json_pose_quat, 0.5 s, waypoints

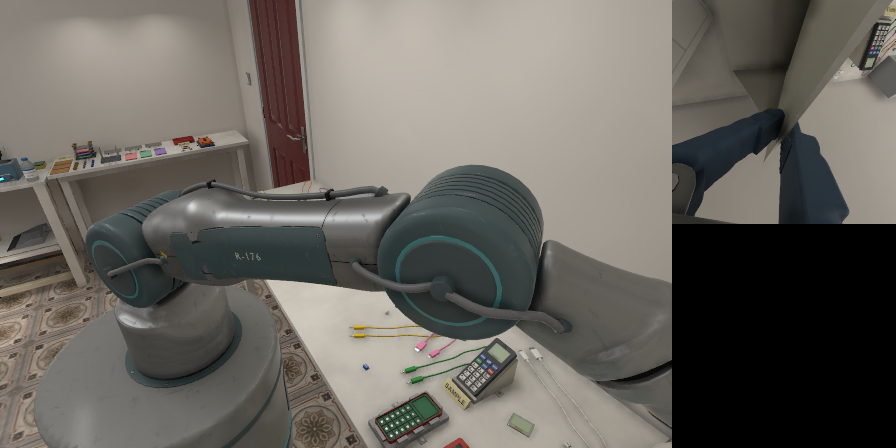R 566 -524 245, 63 35 -69, 6 86 50, 2. Base. Camera 40 -517 776, 41 78 -47, 87 -49 -5
{"arm": {"position": [0.566, -0.524, 0.245], "rotation": [0.315, 0.115, 0.913, 0.233], "gripper": 0.002}, "base": [0.000, 0.000, 0.000]}

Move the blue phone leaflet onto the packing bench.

{"arm": {"position": [0.559, -0.521, 0.257], "rotation": [0.312, 0.116, 0.914, 0.232], "gripper": 0.030}, "base": [0.000, 0.000, -0.001]}
